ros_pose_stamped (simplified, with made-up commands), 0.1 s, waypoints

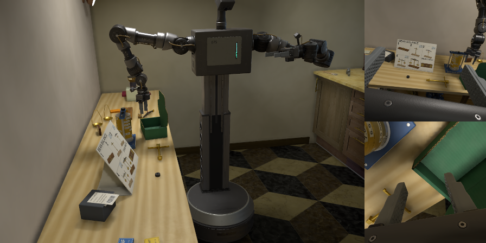R 44 -515 999, 0 0 -100, -91 42 0, 54. L 459 170 1385, 1 -100 -7, -99 0 -12, 110. Base. Camera 2026 -490 1637, -93 11 -35, 13 99 -3
right_pose: {position: {x: 0.0440, y: -0.5147, z: 0.9991}, orientation: {x: -0.538, y: 0.843, z: -0.001, w: 0.001}}
right_gripper: {position: 0.0543}
left_pose: {position: {x: 0.4588, y: 0.1698, z: 1.3854}, orientation: {x: 0.488, y: -0.545, z: 0.514, w: 0.448}}
left_gripper: {position: 0.1100}
base: {forward: 0.0000, left: 0.0000, turn_left: 0.000}

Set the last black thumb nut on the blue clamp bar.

right_pose: {position: {x: 0.0401, y: -0.5146, z: 0.9991}, orientation: {x: -0.538, y: 0.843, z: -0.002, w: 0.003}}
left_pose: {position: {x: 0.4534, y: 0.1698, z: 1.3873}, orientation: {x: 0.487, y: -0.545, z: 0.515, w: 0.447}}
base: {forward: 0.0195, left: 0.0000, turn_left: 0.000}
